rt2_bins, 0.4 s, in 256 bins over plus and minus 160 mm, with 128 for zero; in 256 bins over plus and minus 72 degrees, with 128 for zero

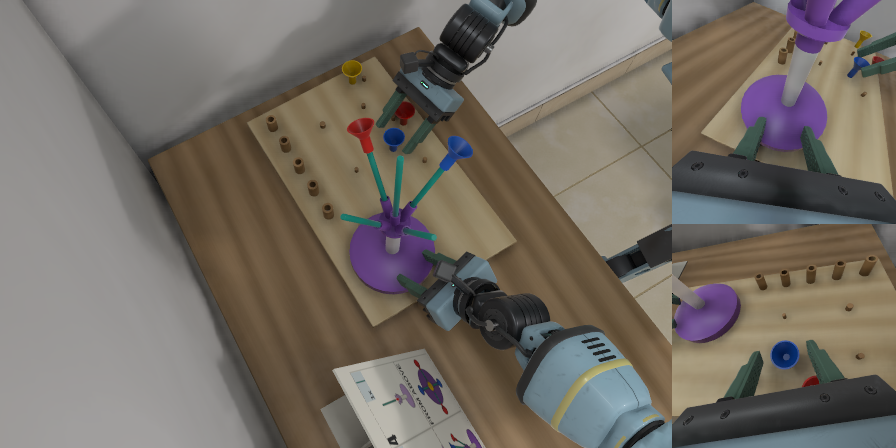R 501 -401 58, 66 24 -71, 34 -94 0, 61. L 561 -156 49, 33 -71 -62, -91 -41 0, 49. Base. Camera 738 106 973, -8 -38 -92, -94 33 -6

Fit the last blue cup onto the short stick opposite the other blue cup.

0 132 129 124 128 128 128 113 128 128 128 128 128 128 140 128 128 128
